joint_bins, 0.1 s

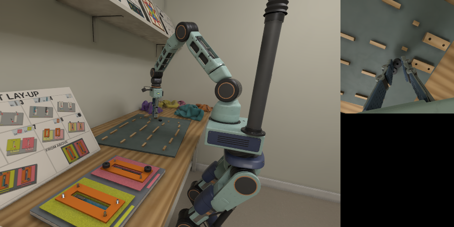R joints 13 38 -19 98 16 47 -80, 493 -231 58, 0 0 -100, 67 -74 0, 23. Torso joints 335. Base. Camera 47 845 359, 29 -93 -24, -95 -31 6

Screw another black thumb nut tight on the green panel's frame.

124 120 131 134 123 128 122 31 128 128 128 128
